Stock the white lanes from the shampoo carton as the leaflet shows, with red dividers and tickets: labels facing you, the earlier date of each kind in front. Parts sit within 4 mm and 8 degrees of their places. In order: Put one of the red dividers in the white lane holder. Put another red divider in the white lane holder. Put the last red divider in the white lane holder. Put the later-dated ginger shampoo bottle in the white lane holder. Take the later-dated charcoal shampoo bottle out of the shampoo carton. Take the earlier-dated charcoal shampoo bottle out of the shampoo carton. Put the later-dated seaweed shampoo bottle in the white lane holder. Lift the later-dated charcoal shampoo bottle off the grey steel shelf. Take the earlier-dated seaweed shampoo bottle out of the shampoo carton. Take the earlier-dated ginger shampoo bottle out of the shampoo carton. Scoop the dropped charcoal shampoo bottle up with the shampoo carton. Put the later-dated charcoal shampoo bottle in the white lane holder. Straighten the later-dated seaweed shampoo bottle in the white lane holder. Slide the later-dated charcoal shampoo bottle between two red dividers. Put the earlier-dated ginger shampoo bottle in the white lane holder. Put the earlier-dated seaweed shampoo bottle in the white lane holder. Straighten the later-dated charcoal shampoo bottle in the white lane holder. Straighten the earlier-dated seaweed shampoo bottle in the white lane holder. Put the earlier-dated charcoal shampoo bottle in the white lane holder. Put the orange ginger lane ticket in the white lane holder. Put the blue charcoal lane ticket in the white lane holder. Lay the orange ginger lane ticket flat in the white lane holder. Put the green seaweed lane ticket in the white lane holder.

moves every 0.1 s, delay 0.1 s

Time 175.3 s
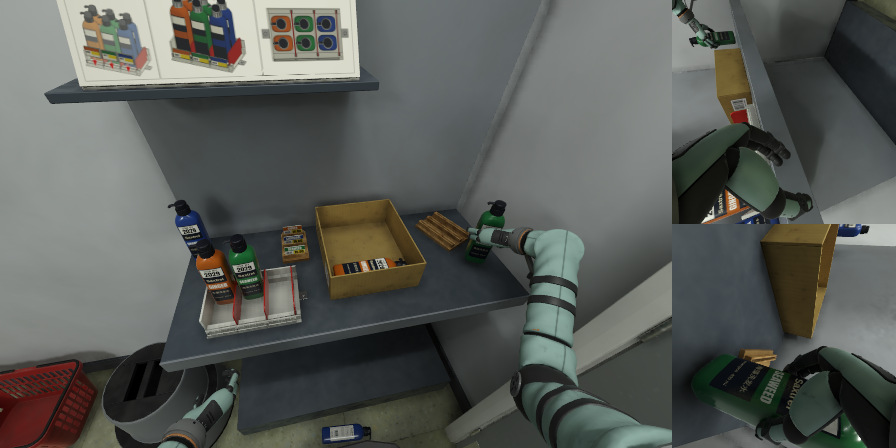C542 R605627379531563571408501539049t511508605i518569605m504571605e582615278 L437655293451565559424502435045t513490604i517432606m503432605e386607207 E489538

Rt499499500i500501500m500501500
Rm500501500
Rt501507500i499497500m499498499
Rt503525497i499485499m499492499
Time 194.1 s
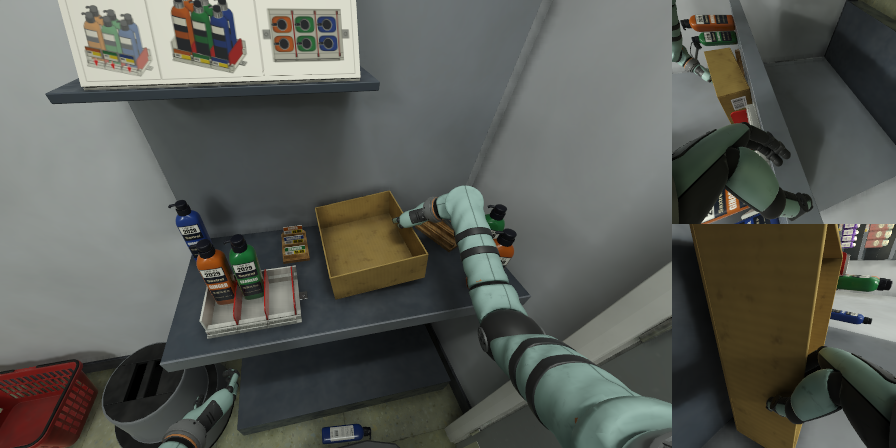C542 R550624394501565576405523481000t514533604i520544605m505544605e572604297 L437656293452565559424503435045t513490604i517432606m503432605e387607207 E489538

R499478497502500492500
R499479496502500491500
R499480495502500491500t502523489
R499482495501500493500
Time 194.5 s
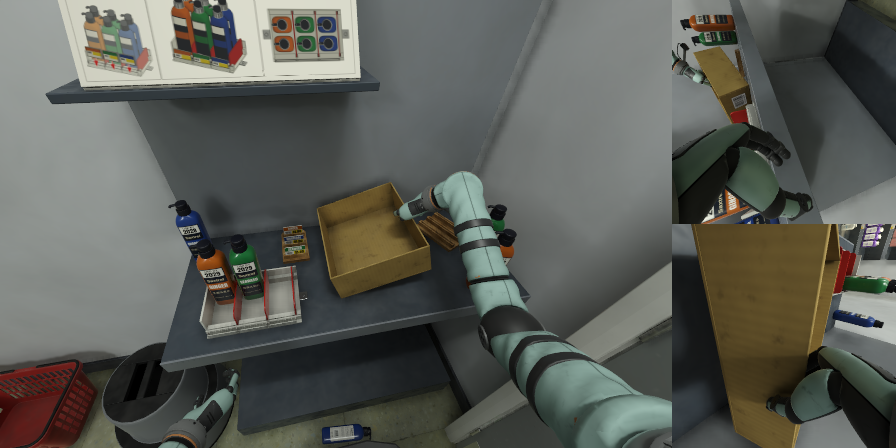C542 R550615392509562578409536482000t514533604i520544605m505544605e573603298 L437656293452565559424503435045t513490604i517432606m503431605e387607207 E489538

R499485495501500494500
R499491497
R500496499500500499500
hold
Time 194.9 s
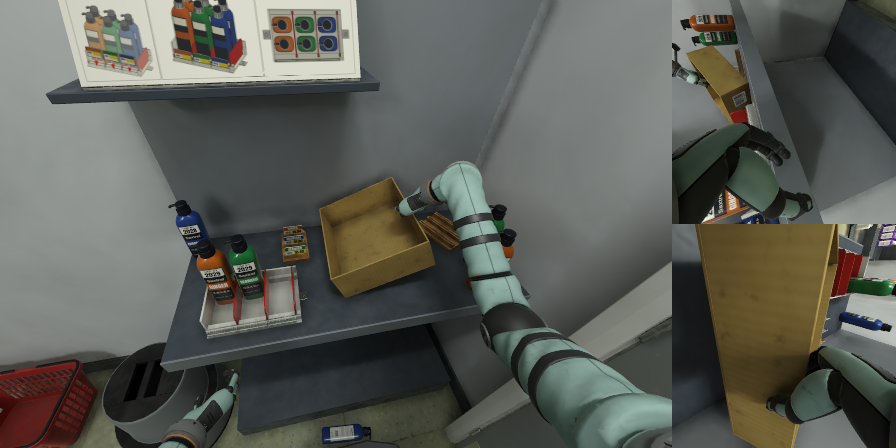C542 R550610391514560579411543482000t514533604i520544605m505544605e573602298 L437656293452565559424503435045t513490604i517432606m503432605e387607207 E489538

hold
R500493496501500497500
R499487493501500493500
R498482491502500490500
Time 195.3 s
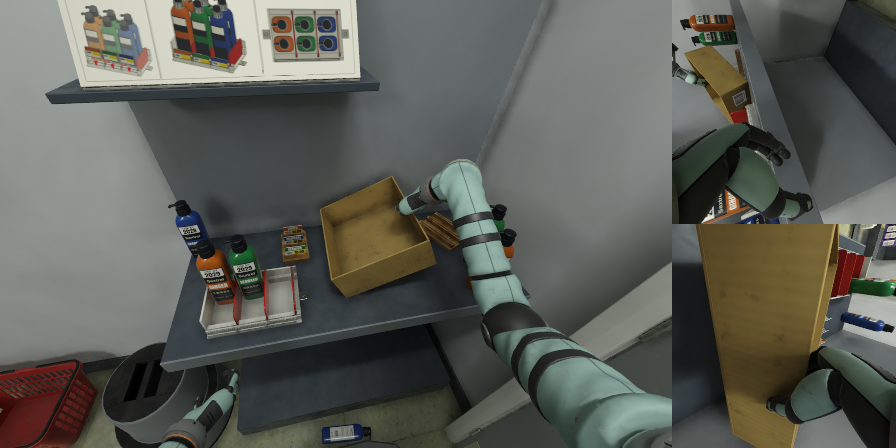C542 R550609390516559579413546483000t514533604i520544605m505544605e573602298 L437656293451565559424503435045t513490604i517432606m503432605e387607206 E489538

R498478490502500489500
R497478490502500488500
R497479490503499488500e496496505
R497481490503500488500
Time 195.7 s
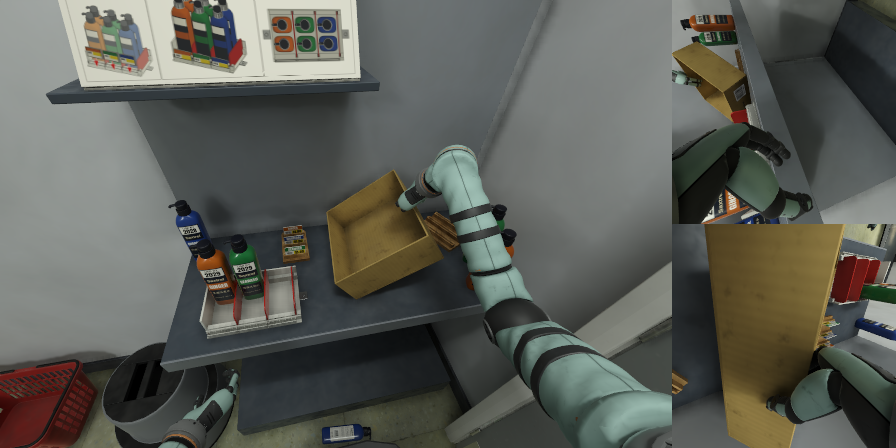C542 R549600387526553581422561485000t514533604i520544605m505544606e574600300 L437656293452565559424503435045t513490604i517432606m503432605e387607207 E489538

R497483490502500487500
R497485491502500487500
R496486492502500488500
R495488493502500488500
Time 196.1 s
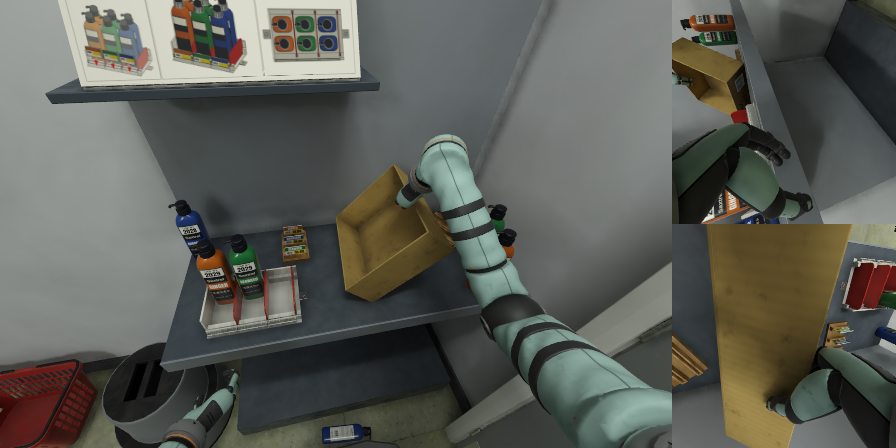C542 R548593383535544583436576487000t514533604i520544605m505544606e573599301 L437656293452565559424503435045t513490604i517432606m503432605e387607207 E489538

R495490494502500488500
R495492496503500488500t503522489i496484492m499490494
R495492497503500488500
R500489497501500491500
